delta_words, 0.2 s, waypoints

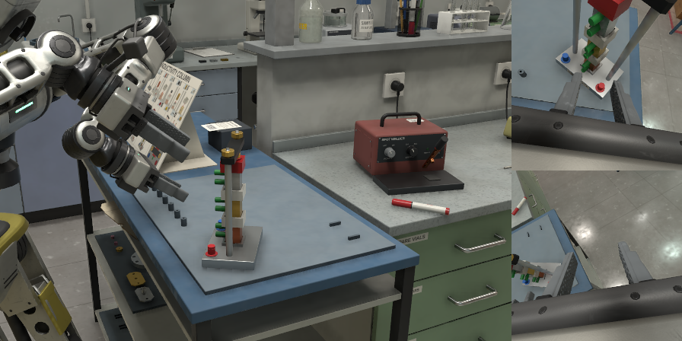R -111 264 827, 78 62 8, 10 0 -99, 58. L -154 437 1076, 74 60 31, 40 -2 -92, 40. Base. Camera 607, 0 34 94, 100 0 0

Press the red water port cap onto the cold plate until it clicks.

R right 0 L left 13 up 25 away 7 tipaway 2 cw 4 tipright 5 B500500500
